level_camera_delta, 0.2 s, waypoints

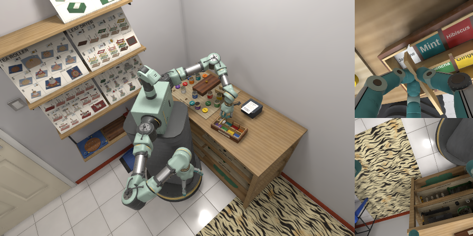R -95 1047 445, 0 100 0, 21 0 98, 142, tips 0 -82 147, 71 41 147, -71 41 147. L 191 1206 986, -11 99 7, 73 13 -67, 1, tips 0 12 146, 5 -4 146, -6 -4 145. Base. Camera 1306, -11 76 64, 99 14 0

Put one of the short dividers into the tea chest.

R500500500 L500502500499500499501t500486493i484510488m517510488 B500500500
